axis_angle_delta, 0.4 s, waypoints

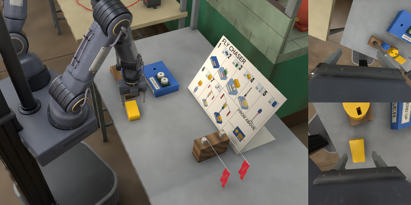R 323 -230 73, 0 0 -100, 87 -50 0, 76. L 462 122 243, 0 0 -100, 0 -100 0, 110. Base. Camera -291 -984 1109, 48 49 -73, 72 -69 1

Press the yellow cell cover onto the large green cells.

right position: -0.7 0.0 -1.0; rotation: -0.32 0.21 0.92 0.5
left position: 0.1 0.0 0.0; rotation: -0.21 -0.98 0.00 0.1
base: 0.0 0.0 0.0
